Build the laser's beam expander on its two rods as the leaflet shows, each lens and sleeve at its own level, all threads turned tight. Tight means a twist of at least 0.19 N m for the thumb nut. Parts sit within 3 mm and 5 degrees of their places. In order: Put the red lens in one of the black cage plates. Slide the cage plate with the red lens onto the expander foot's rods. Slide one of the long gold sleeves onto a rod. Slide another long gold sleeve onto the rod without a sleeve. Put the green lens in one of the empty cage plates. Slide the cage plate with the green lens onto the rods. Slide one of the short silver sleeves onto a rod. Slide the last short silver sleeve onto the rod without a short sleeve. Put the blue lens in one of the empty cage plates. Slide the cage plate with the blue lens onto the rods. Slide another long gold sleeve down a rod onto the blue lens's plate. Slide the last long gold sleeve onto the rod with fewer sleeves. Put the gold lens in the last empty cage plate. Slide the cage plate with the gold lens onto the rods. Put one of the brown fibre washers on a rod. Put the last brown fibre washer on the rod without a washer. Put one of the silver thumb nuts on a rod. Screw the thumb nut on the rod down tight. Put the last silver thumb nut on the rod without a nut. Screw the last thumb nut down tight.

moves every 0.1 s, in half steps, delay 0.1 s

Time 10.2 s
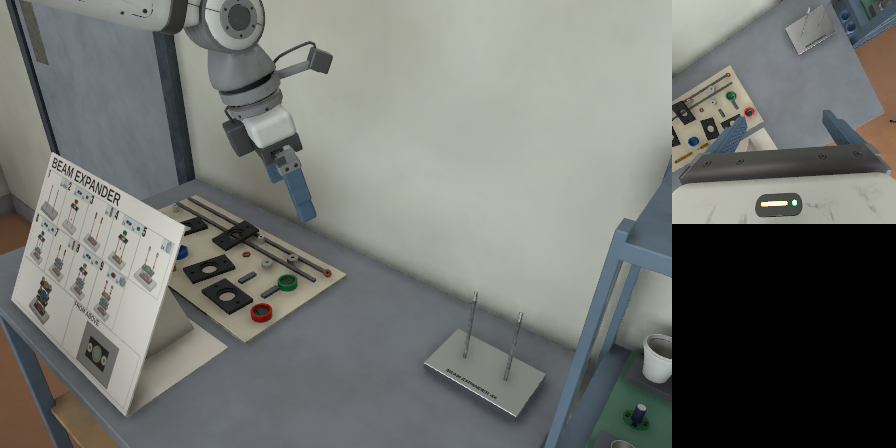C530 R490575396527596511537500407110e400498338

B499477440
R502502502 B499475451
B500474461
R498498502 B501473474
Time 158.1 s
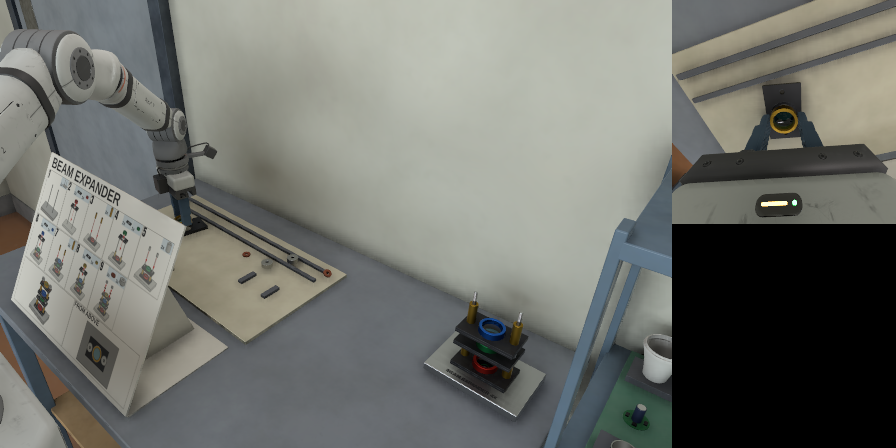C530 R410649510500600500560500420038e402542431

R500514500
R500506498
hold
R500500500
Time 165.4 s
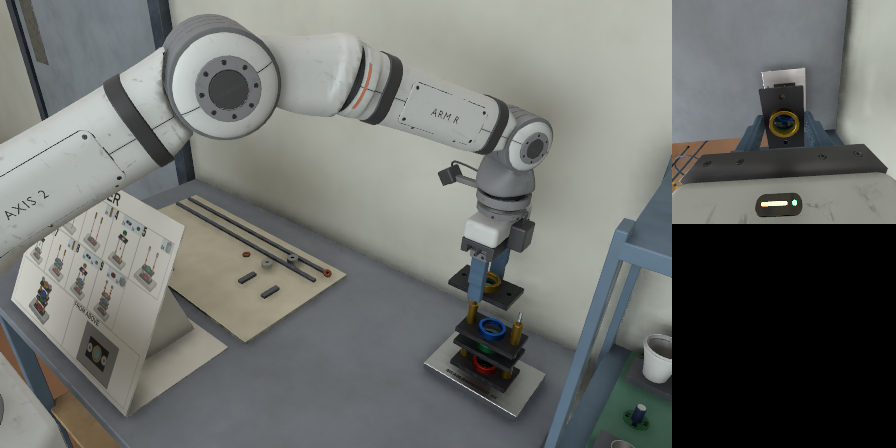C530 R557614403500600500566500575056e474529369

R525506482
R514512488
R503512496
R500512500
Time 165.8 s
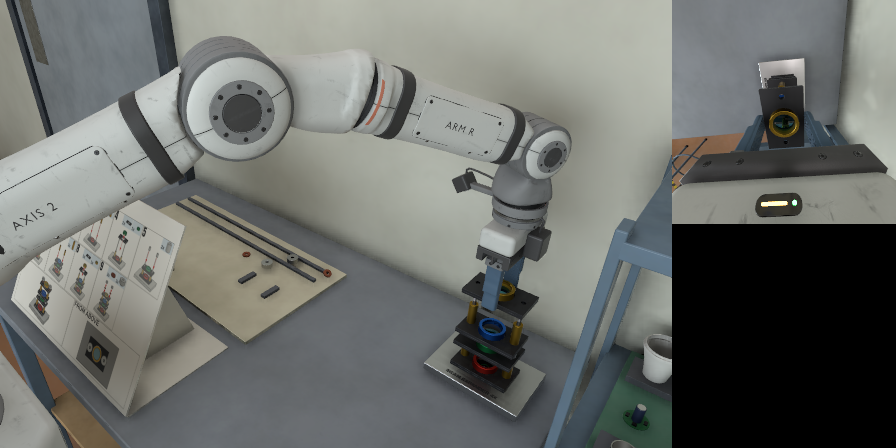C530 R562616400500600500566500575056e477534368

R500512500
R500512500
R500508500
hold
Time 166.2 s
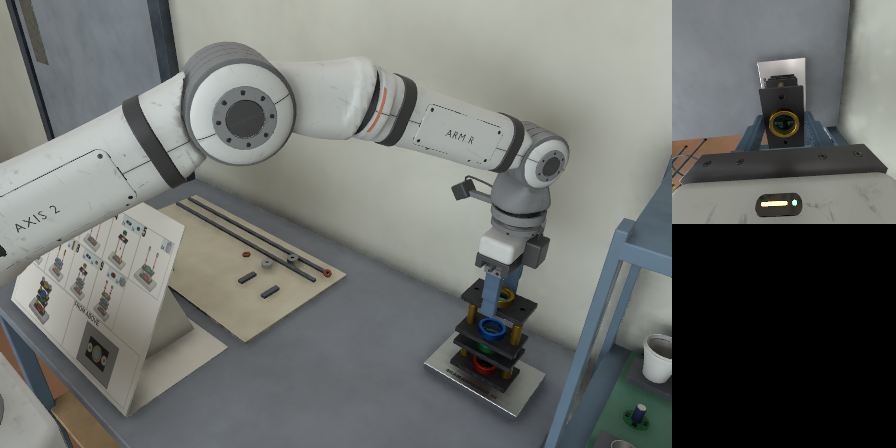C530 R562619400500600500566500575056e478535368

hold
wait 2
R498506500
R498516500
R498522500
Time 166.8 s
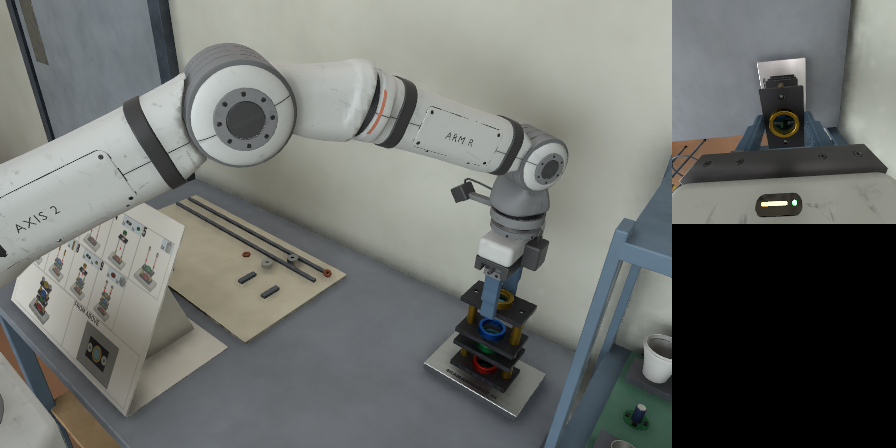C530 R562619400500600500566499575056e478536368

R500520500
hold
R500502498
hold
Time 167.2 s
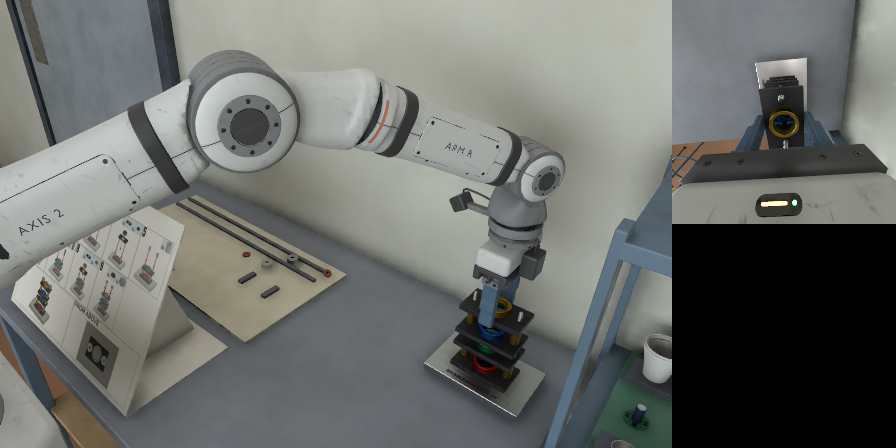C530 R562623400500600500566499575056e479537369

hold
R500500500500500500511
hold
hold
hold
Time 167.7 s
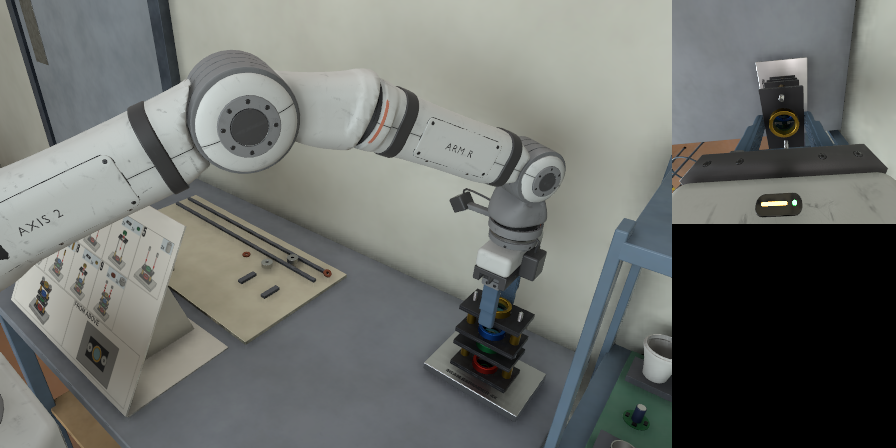C530 R562623400500600501566499575060e479537368

hold
hold
R481490515
R460480534
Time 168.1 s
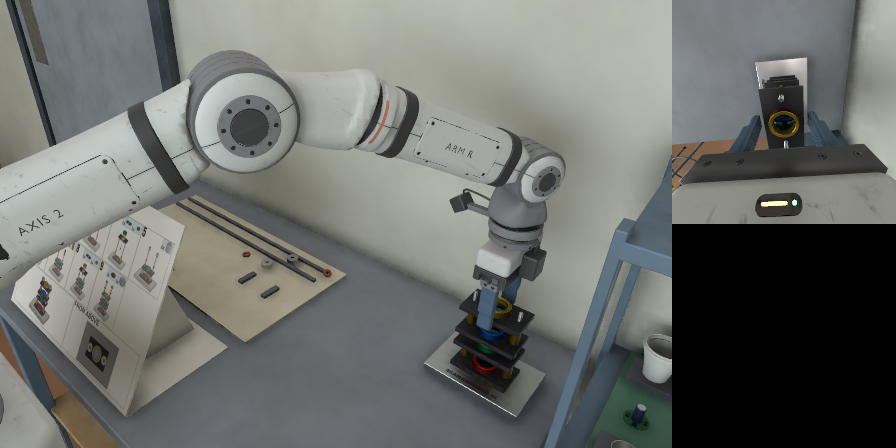C530 R561623400500600501566499575067e479537368

R437472555500502500500
R425476563500506500500
R416486568500512500500
R412500569500518500500
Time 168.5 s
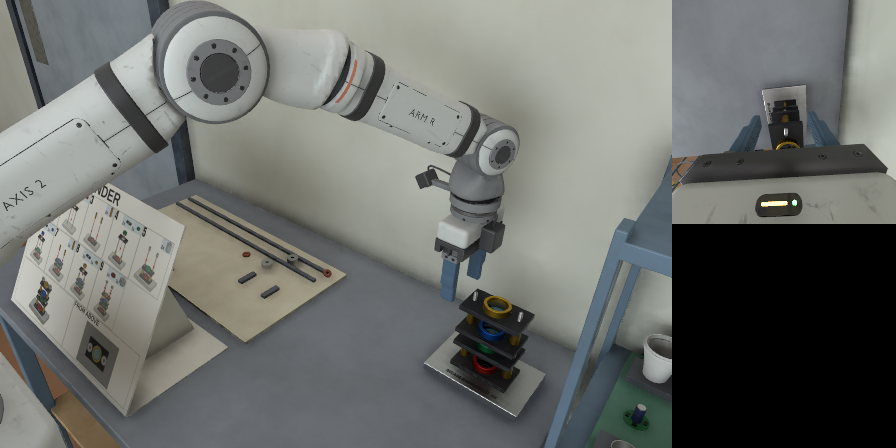C530 R548619412500600501568499573067e471527373

R410514569500522502500
R413522565500526502463
R413526565500528500500
R411526565500528500500
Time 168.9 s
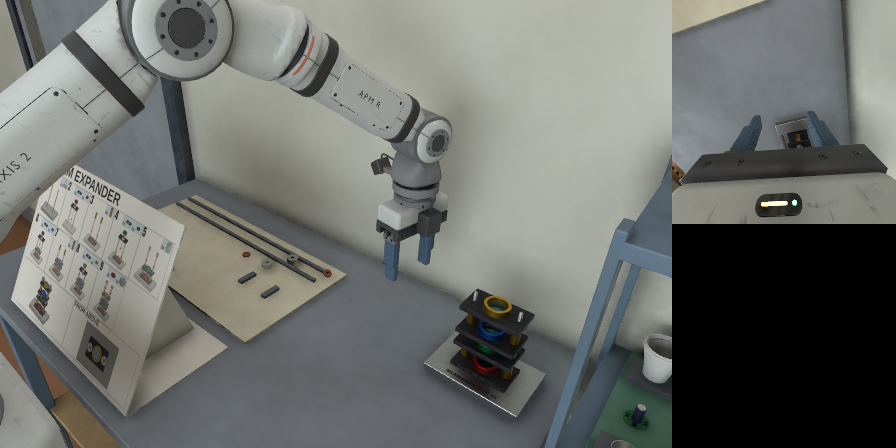C530 R529622426500600500580500560061e462519381

R411526565500526500500
R413528563500526500500
R413528563500528500500
R413528563500528500500
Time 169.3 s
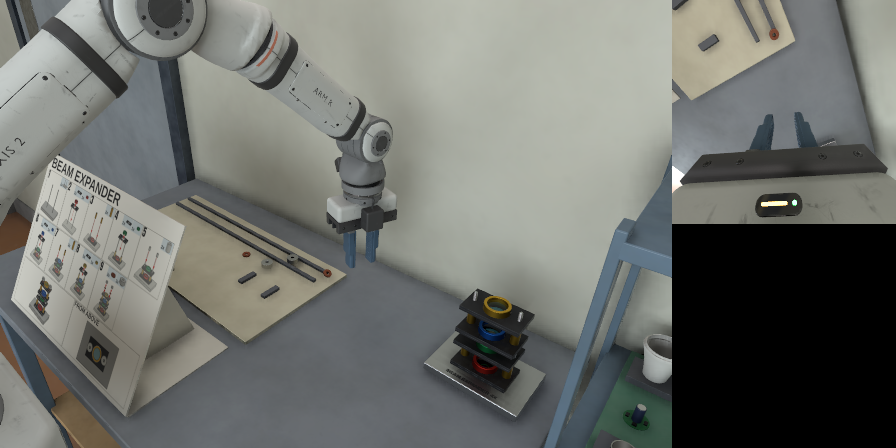C530 R510628440501600500591499543030e454516389

R413526565500528502500
R413526565500528502500
R413528563500528500500
R413528563502526500500
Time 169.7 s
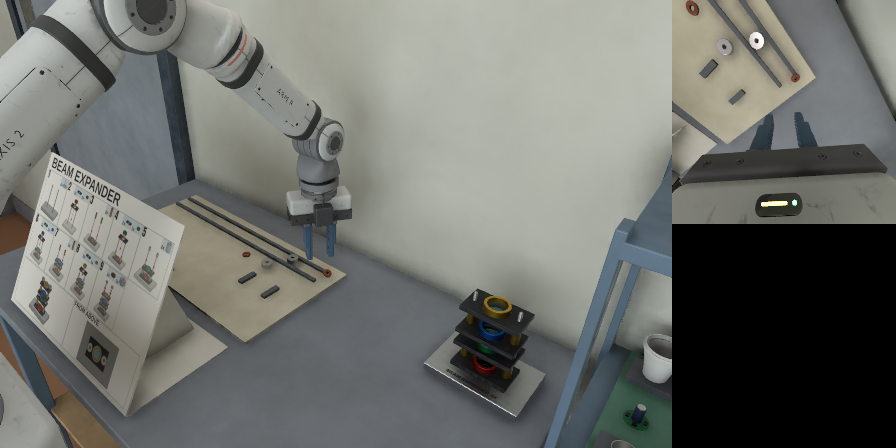C530 R491634454500600500597500523030e446517398

R413528565502526500500
R413528565500528500500
R413528565500528500500
R413528563500528500500
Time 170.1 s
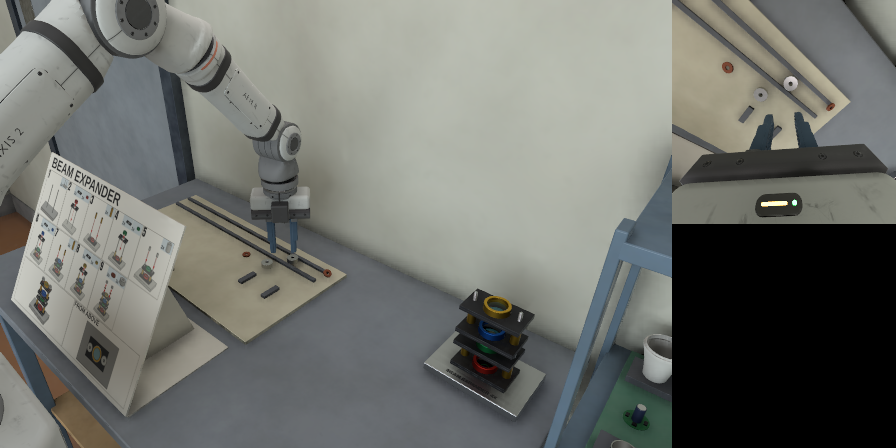C530 R474639466500600500600500505030e437520407

R413526563500526500500
R418528560500526500500
R438530545502520500500
R463532527502512500500
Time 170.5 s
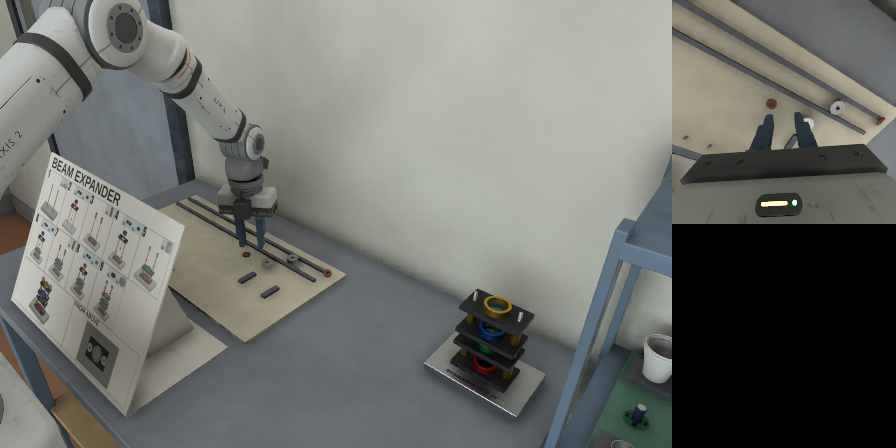C530 R454646481500600500599500483030e427526416

R484520512
hold
hold
hold
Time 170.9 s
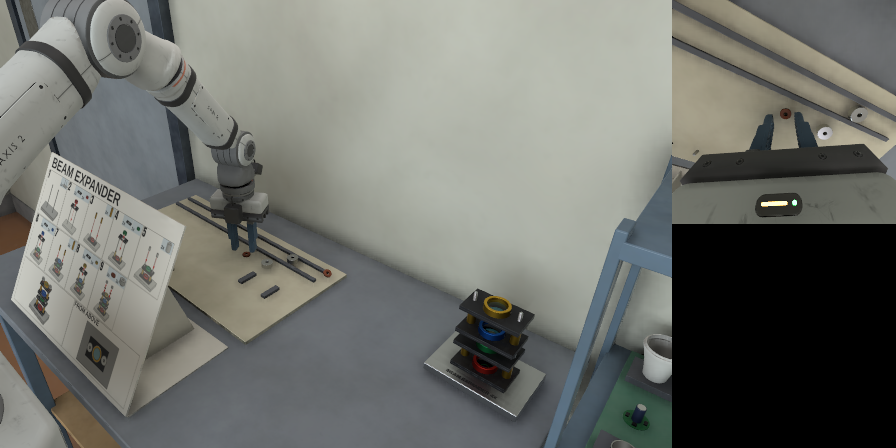C530 R451650483500600500598500480030e425529419

hold
hold
R504508501
R506516503
R504520503
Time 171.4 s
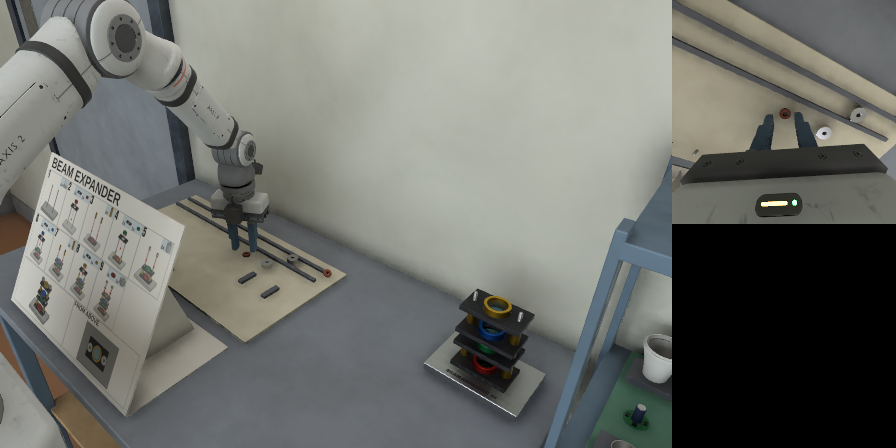C530 R451650483500600501598500480030e425530419

R500516500
hold
R500502500
R500500500502500500471
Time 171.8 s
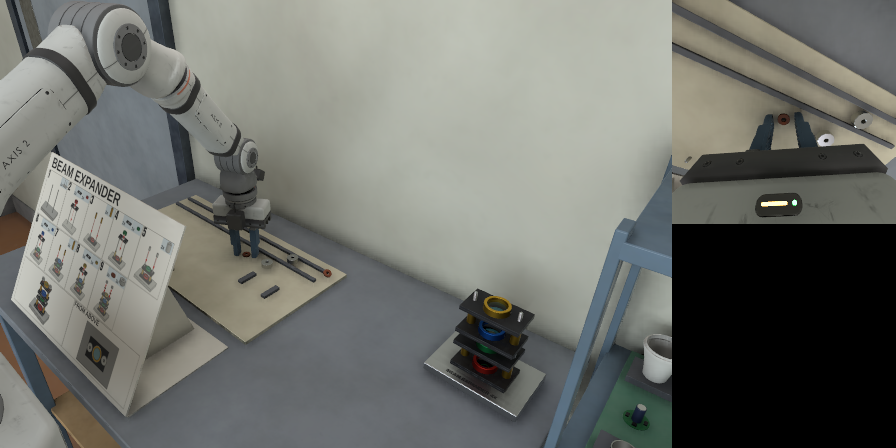C530 R451654484500600501598500480030e426532420

hold
hold
hold
hold
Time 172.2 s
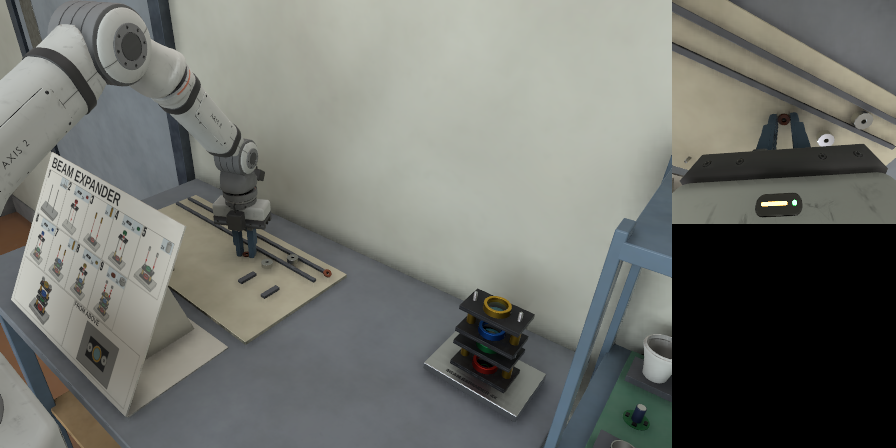C530 R452654484500600501598500480017e426532420

hold
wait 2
R509480493500506500500
R523462481500510500500
R549458461500520500500
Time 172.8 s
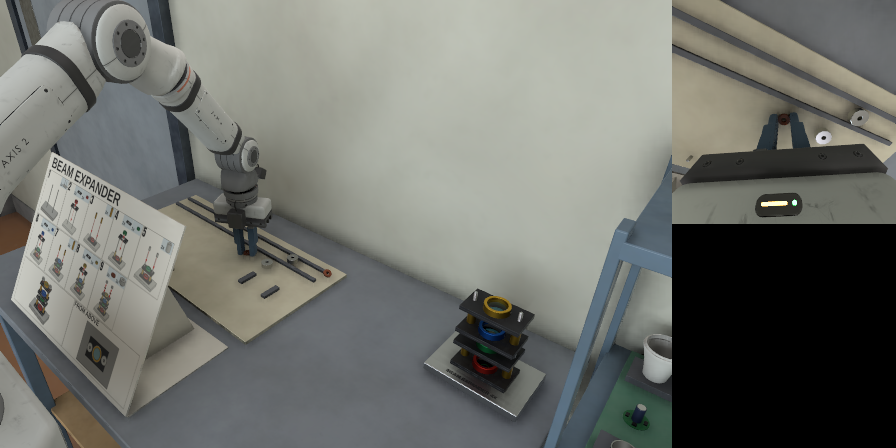C530 R452653483500600501598500478017e426531420

R572468445498530500500
R583472436498536500500
R586470433500538500500
R584468432500538500500
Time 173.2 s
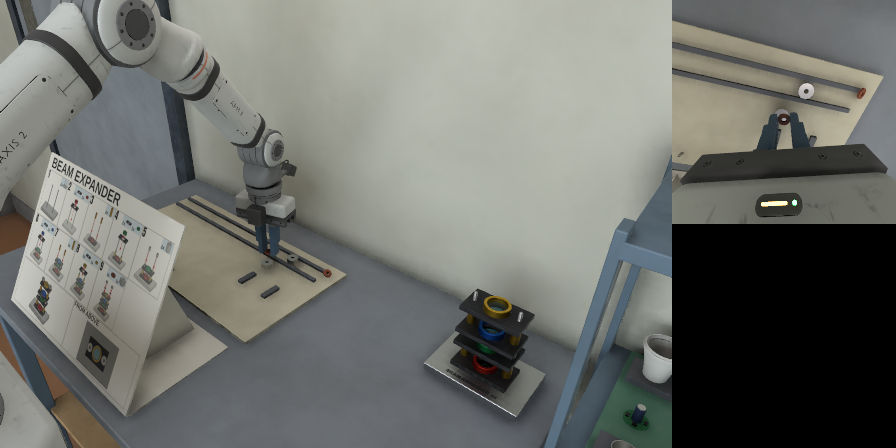C530 R468644471500600501590500456017e433524412

R586470433500536500500
R585470435500536500500
R583470434500536500500
R585468435498536498500
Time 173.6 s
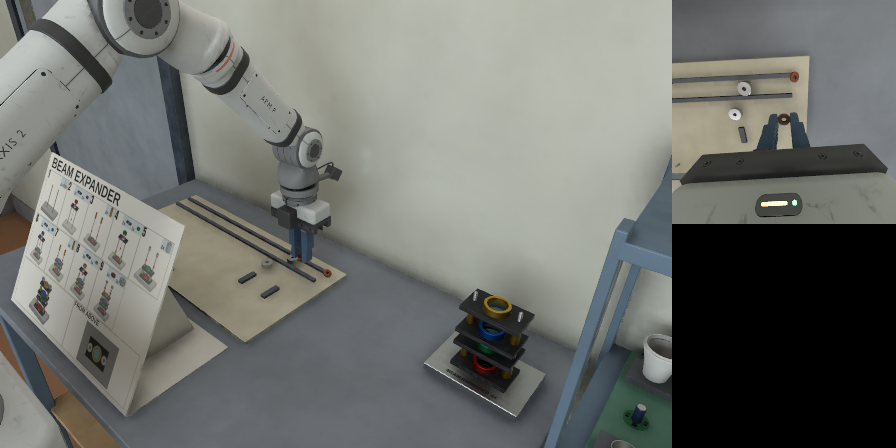C530 R484639459500600502577501436017e442519402

R585470435498536498500
R585472435500536500500
R585470435500538500500
R585468435500538498500
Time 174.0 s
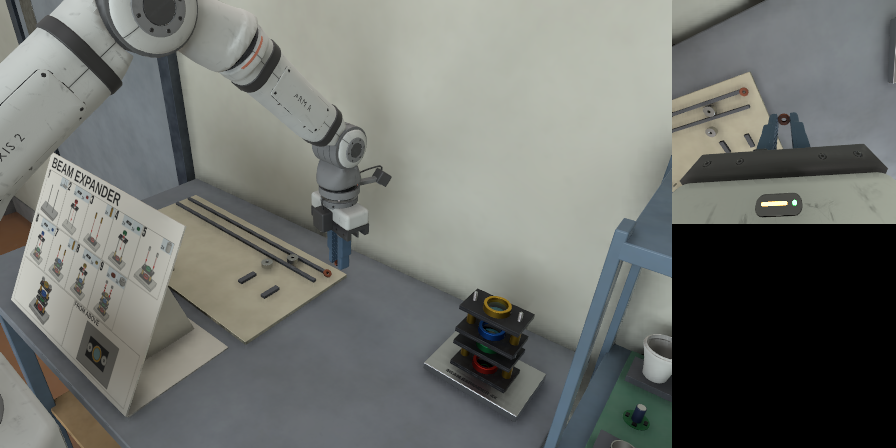C530 R505631443501600501554501416017e450516393

R583470434498536498500
R585470435500536500500
R585470435500536500500
R585470435500536500500
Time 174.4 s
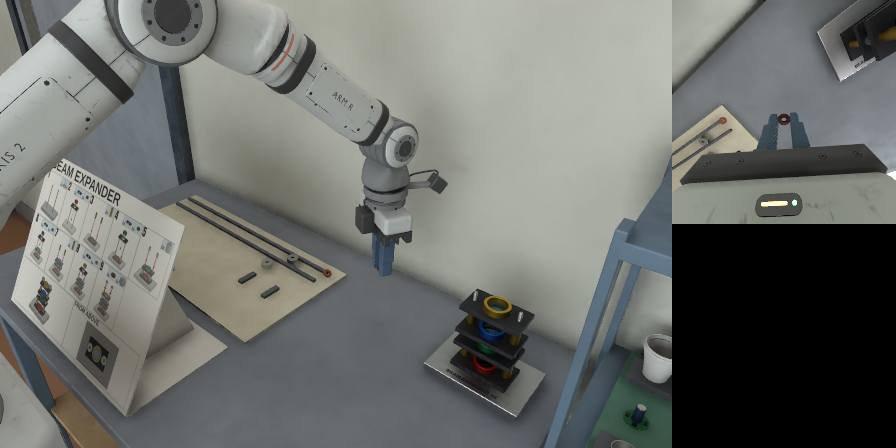C530 R523625429501600501529501404017e457517384

R583472434498536500500
R583472434498536498500
R585470435500536498500
R586470433500538498500
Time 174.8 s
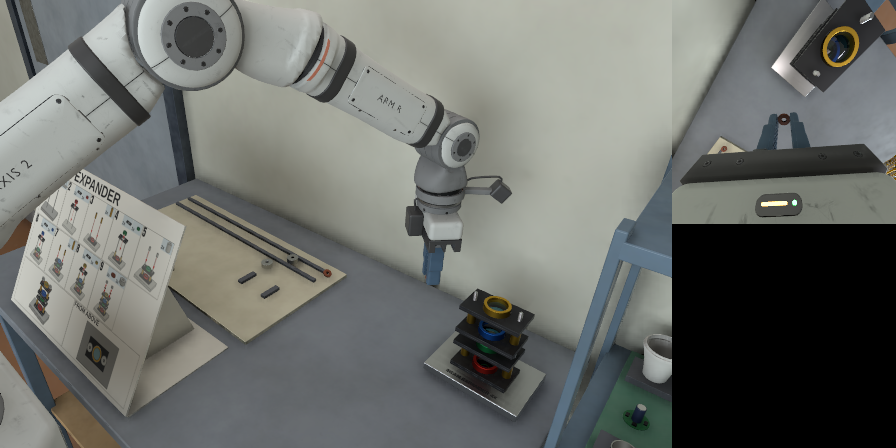C530 R542618415502600500503500400017e465520376

R586472433500538500500
R583472436498536500500
R580472440498534498500
R567476450500528498500
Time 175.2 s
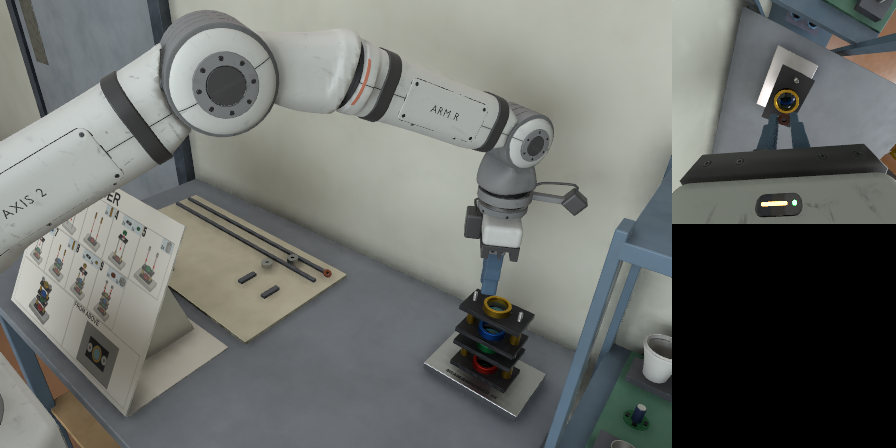C530 R560612401502600500475500403017e474528369

R549484461500520500500
R524492479500510500500
R507498495
hold
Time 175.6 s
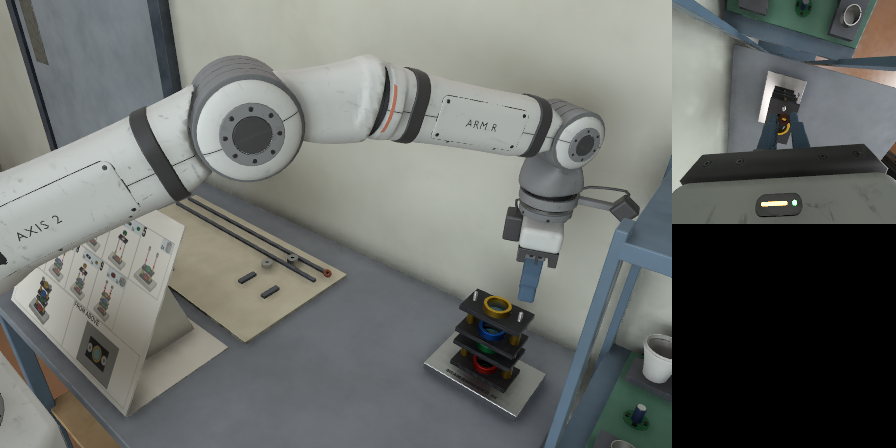C530 R568609394502600500464500407017e480538365

hold
hold
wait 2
R500516500
R500534500
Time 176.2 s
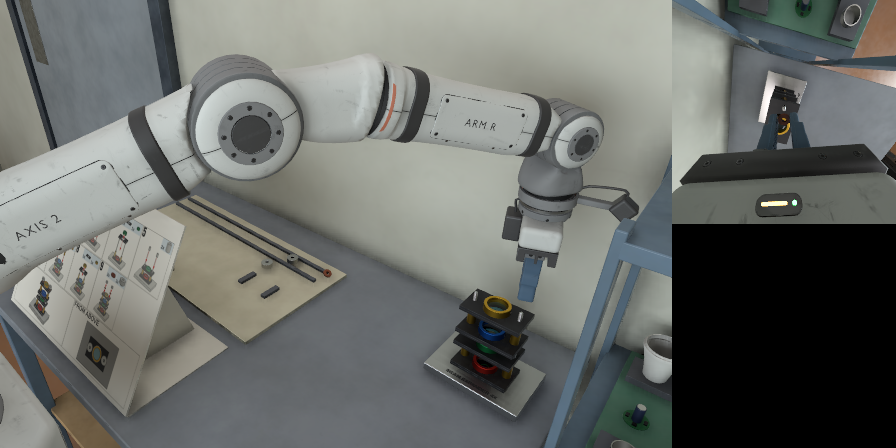C530 R568609394502600500464501407017e480538365

R498540500
R498532500
R498524500
R500516500
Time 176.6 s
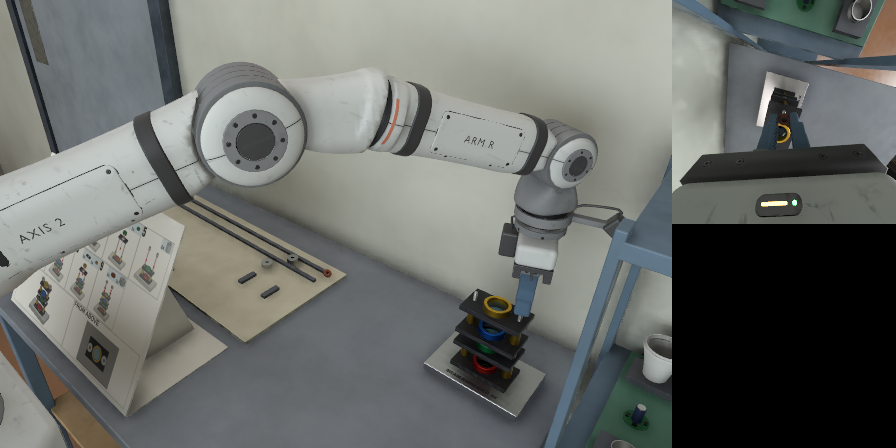C530 R568616394502600500464501407017e481540365

R500508500
R500502500
hold
hold
R500510500
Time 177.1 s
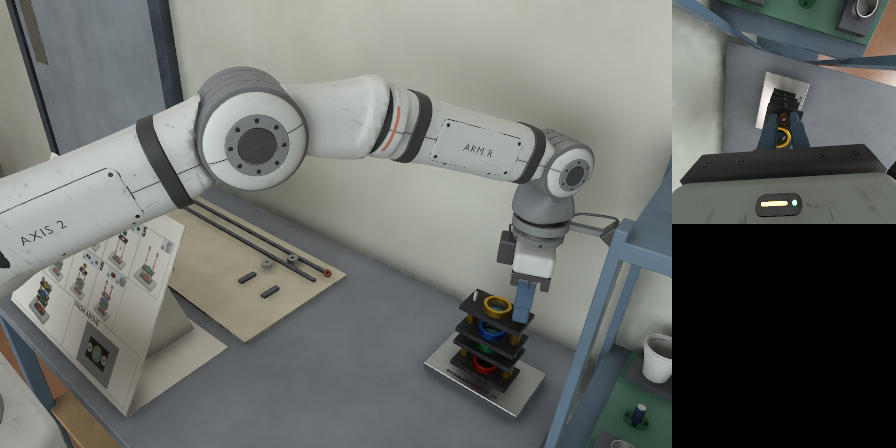C530 R568619394502600500464501407017e481540366

R500518500
R500514500
hold
hold
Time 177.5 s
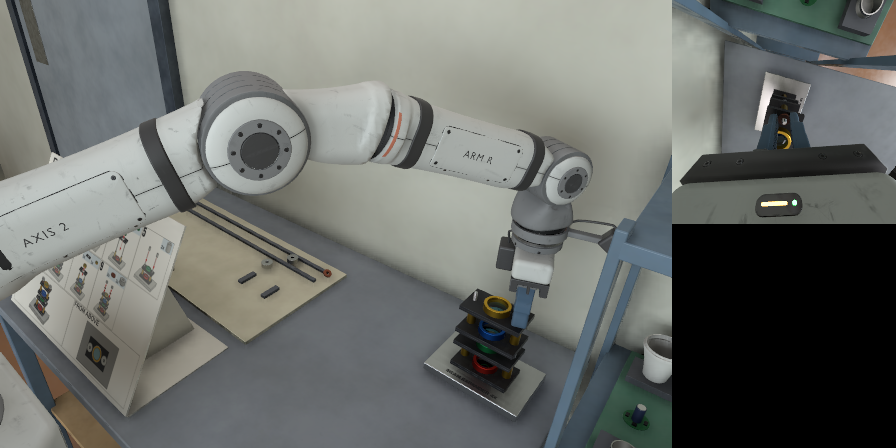C530 R568621394502600500464501407017e481542366

R500500498500500500510
hold
hold
hold
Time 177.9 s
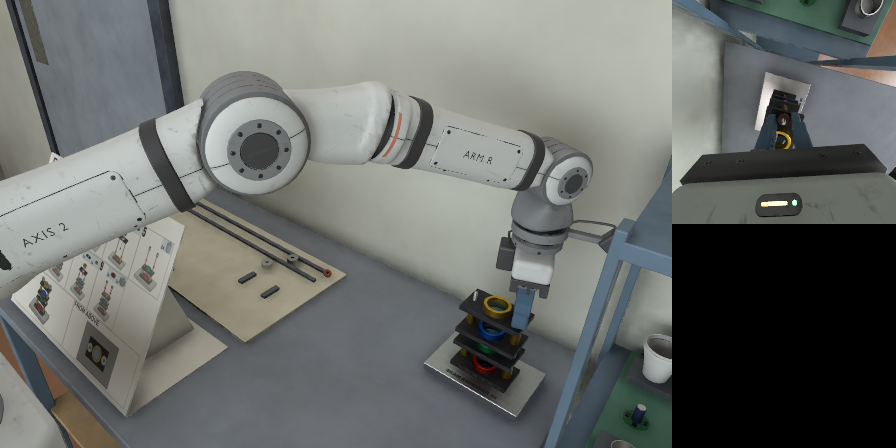C530 R568621394502600500464501407025e481542366

hold
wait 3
R497476504
R491454509500502502500
R466456533503506507500
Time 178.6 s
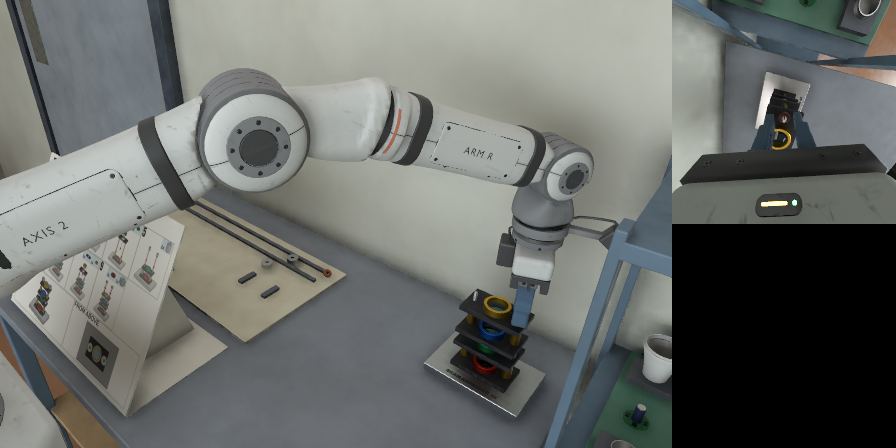C530 R568618395502600500464500407027e481541366

R438478559506508513500
R425492577506510515500
R421498577507510517500
R421502576507510517500
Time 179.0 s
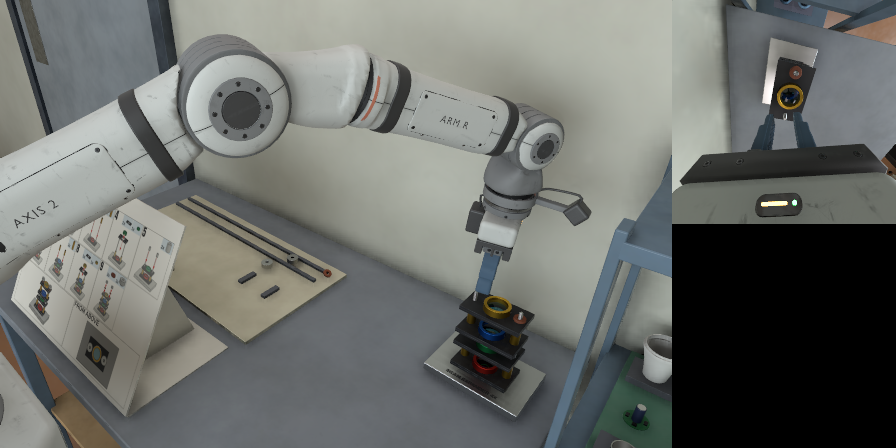C530 R555614407493600504458500409027e477534370

R423508577507510517503
R423514577509510518500
R423520575509510518500
R424524573510512516500
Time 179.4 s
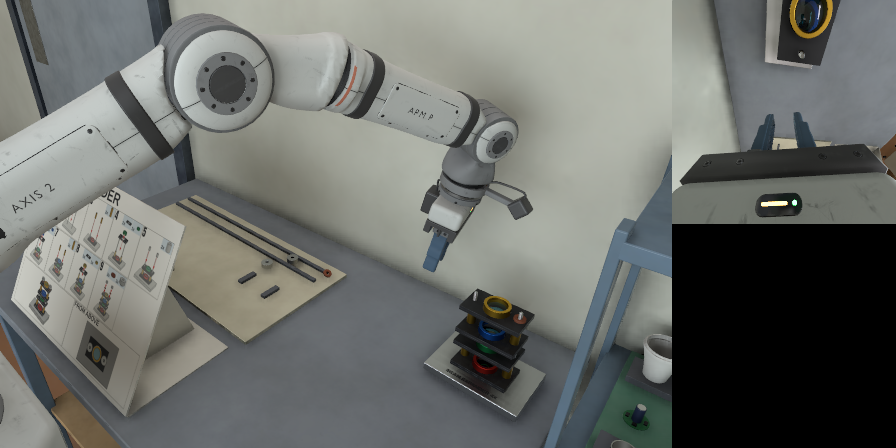C530 R538616424481598511451500413030e472530376

R426528573510512516500
R426534571512510516500
R428542572512510516500
R430546570512510516500
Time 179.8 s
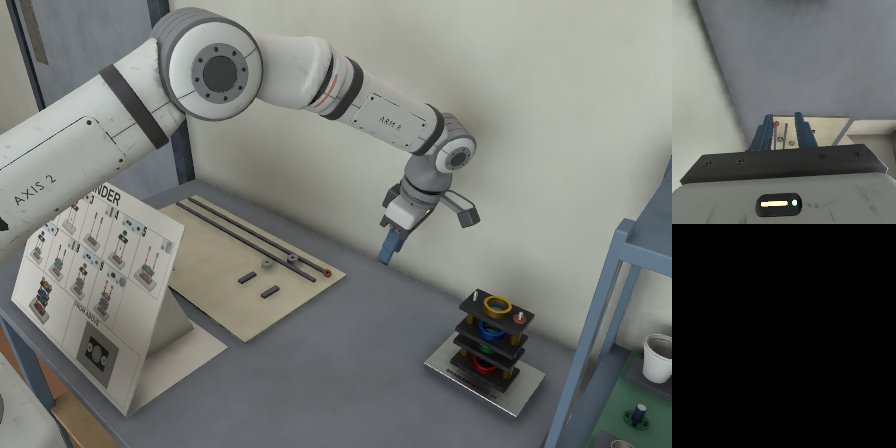C530 R522623439471594520444500417030e468530382

R430550568512510516500
R433556564512510514500
R435558563510510514500
R435558563510510514500
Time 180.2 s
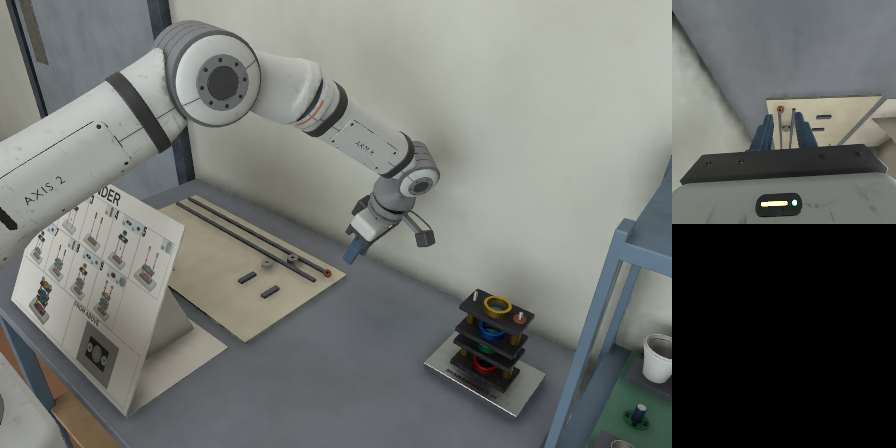C530 R510633452463589528439500421030e466534389

R440556559512510512500
R455552543509508509500
R472542526505506505500
R488526510504502503500
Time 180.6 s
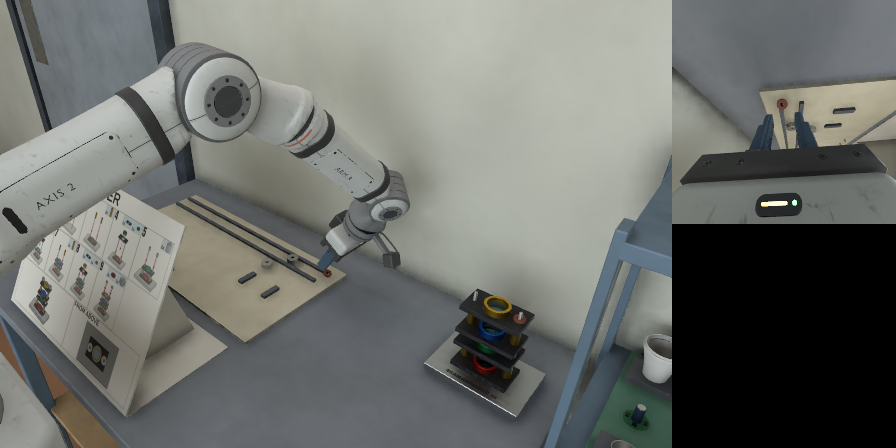C530 R497645464458583537434500425030e465540395

hold
hold
R500498500
hold
hold
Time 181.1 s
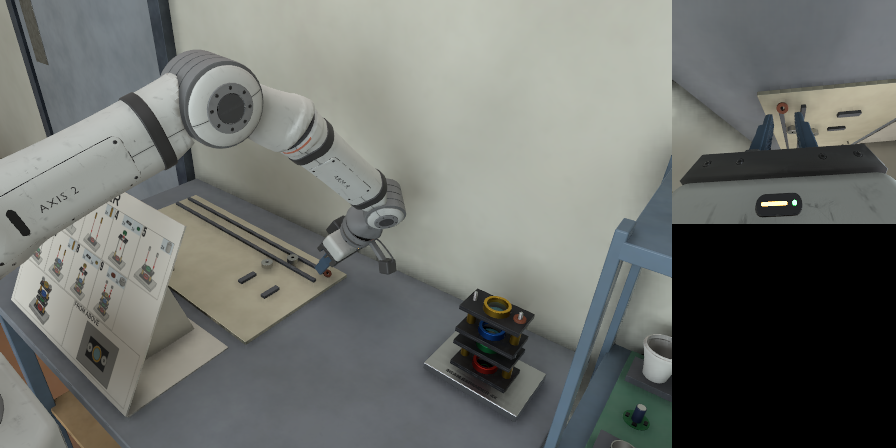C530 R496648465457582538433500425030e465543396

R500510500
R502520502498500498500
R500522502
R500516500
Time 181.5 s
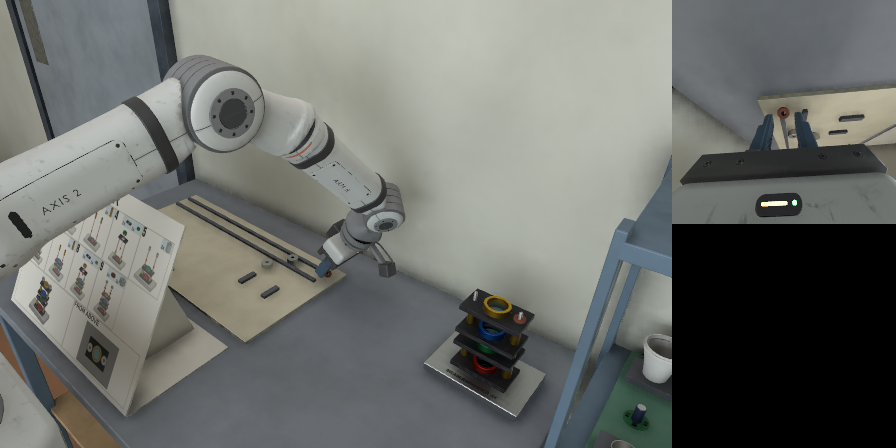C530 R496651466458582538433500425030e465544397

hold
hold
R500500500500500500470
hold
hold
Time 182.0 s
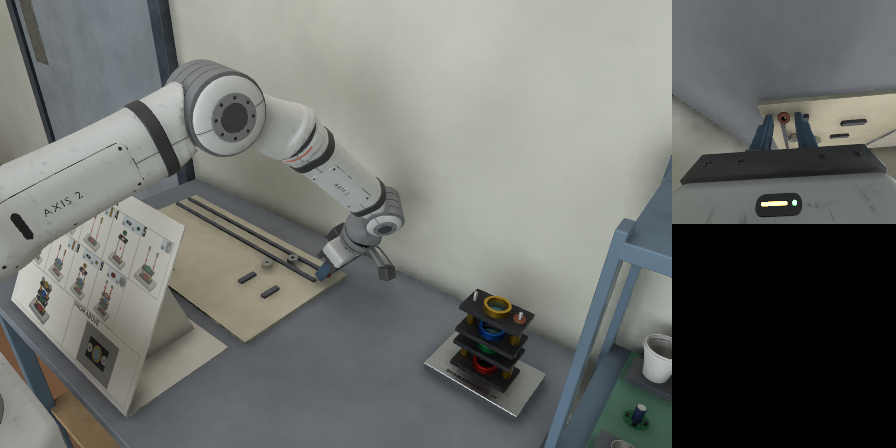C530 R496652466458583538433500425030e465546397

hold
hold
hold
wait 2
R508480491498500498500
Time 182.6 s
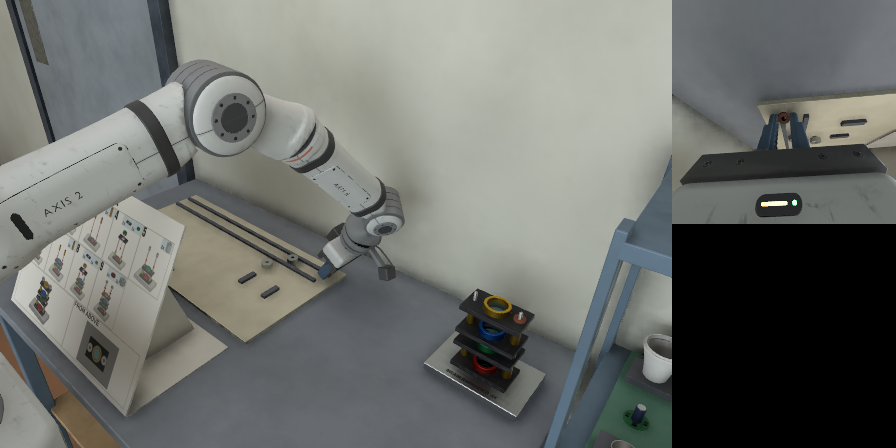C530 R496652466458583538433500425016e465546397

R519460481497500495500
R539448460493500491500
R558450440488500488500
R568450432486500486500
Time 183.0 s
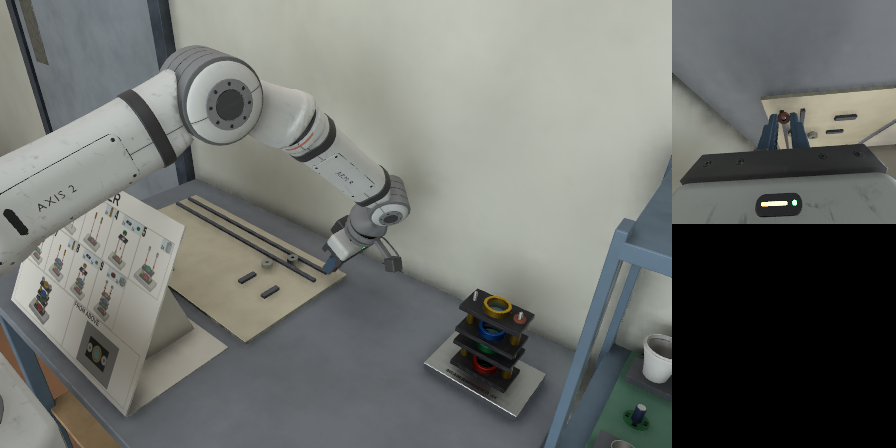C530 R500646461461585536433501426016e465540394

R570452428486500486500
R570452428484498485500
R570452428484498483500
R570452428484500483500
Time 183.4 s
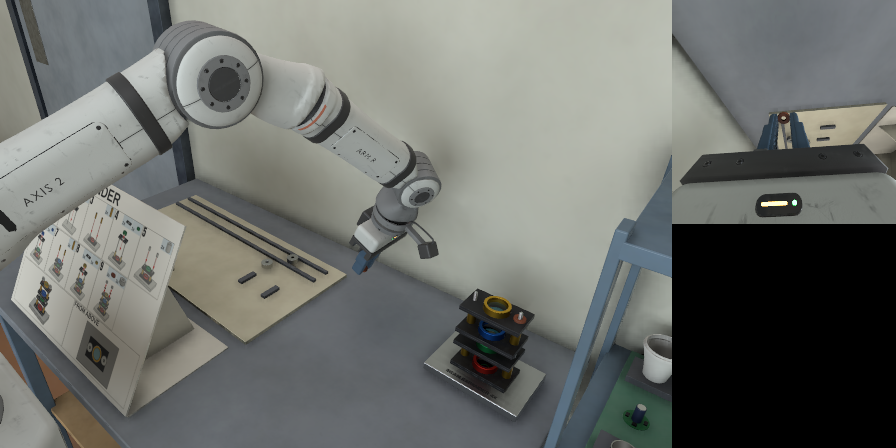C530 R515635446470592526433500425016e467533387

R570452430486500484500
R570452428486500484500
R568452430486500484500
R570452430486498484500
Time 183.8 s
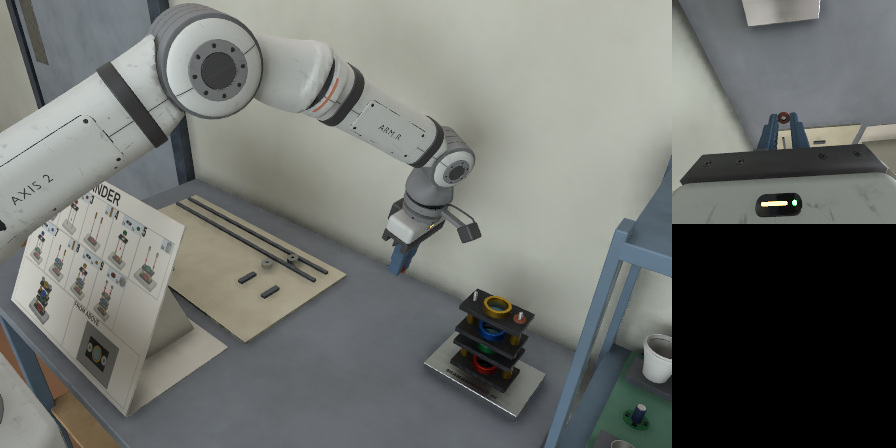C530 R530625431482597517433500425016e468528380

R570452430484498485500
R570454430484500485500
R566456431486500484500
R554462444490500486500
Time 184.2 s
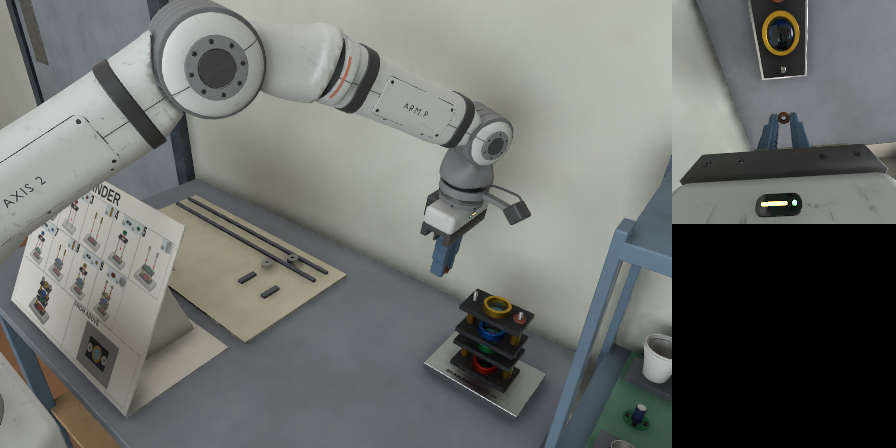C530 R545615416493600506434500425016e470526374

R539472460491500491500
R522486479
hold
hold
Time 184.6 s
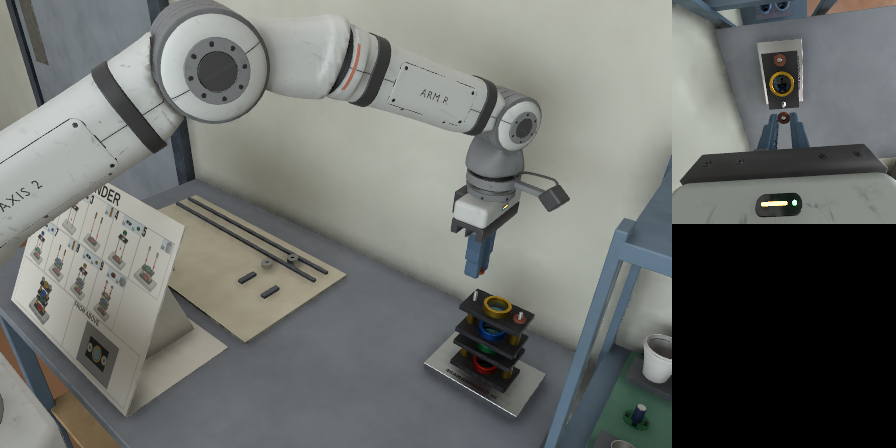C530 R554609407500600500434500425016e472526371

hold
hold
hold
hold
R500518500
